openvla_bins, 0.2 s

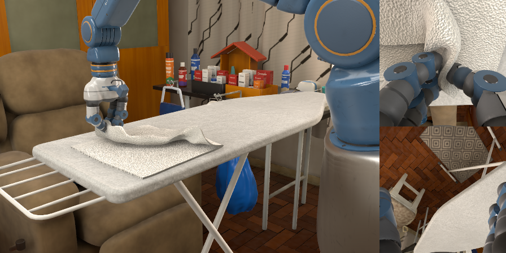R 399 -179 921, 1 96 28, -100 1 0, 115, tips 0 -72 116, 15 70 117, -15 70 117. L -201 -9 930, 1 96 28, -71 20 -68, 0, tips 0 15 114, 16 -9 118, -15 -8 118. Camera 1179, -1 -96 -28

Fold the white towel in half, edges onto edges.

128 128 128 128 128 128 255 128 128 128 128 128 128 128 128 128 125 139 128 128 128 128 0 128 128 128 128 128 128 128 128 128
